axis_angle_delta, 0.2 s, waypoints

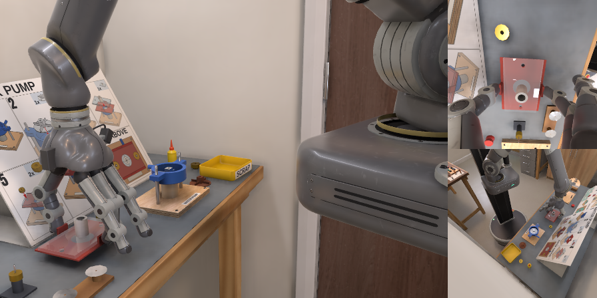R 502 284 862, 0 0 -100, -92 -39 0, 84, tips 0 -57 176, 30 104 172, 0 51 178, -30 104 172. Base. Camera -167 600 1192, 69 -67 -27, -70 -71 -1

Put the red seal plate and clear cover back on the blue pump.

position: 0.7 -2.3 3.2; rotation: -0.03 0.86 -0.50 0.1; gripper: 6.9; thumb: 0.0 1.3 -0.1; index: 0.0 -0.7 0.3; middle: 0.0 -1.9 -0.3; ring: 0.0 -0.8 0.3
base: 0.0 0.0 0.0
